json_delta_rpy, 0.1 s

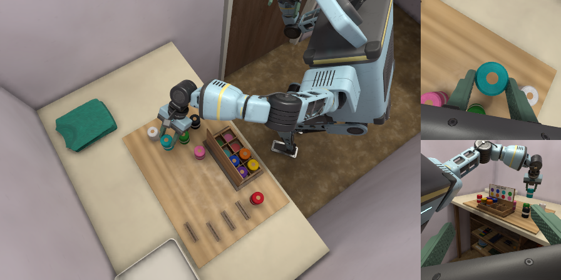R 371 -61 243, -12 99 3, 95 11 28, 110. L 589 630 170, 15 54 -83, 96 -26 0, 44. Base. Camera 336 867 1051, 11 -31 -94, -93 -38 1

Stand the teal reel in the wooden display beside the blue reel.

{"left": {"position": {"x": -10.2, "y": -19.4, "z": 5.8}, "rotation": {"roll": 0.0, "pitch": 0.1, "yaw": 1.3}, "grip": 0.31}}
